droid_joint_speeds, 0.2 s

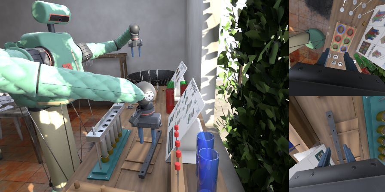R joints 101 57 -117 103 -89 71 -45, 762 -379 104, 0 0 -100, -100 2 0, 40. L joints 121 88 -99 136 -73 104 -30, 465 433 372, 0 0 -100, 99 17 0, 46. Torso joints 741. Camera 946 -962 510, -28 90 -32, 96 27 -7

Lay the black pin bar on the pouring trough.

[-0.04, -0.05, 0.00, -0.01, -0.02, -0.03, 0.05, 0.64, 0.00, 0.00, 0.00, 0.00, 0.00, 0.00, 0.00, 0.58, 0.000]
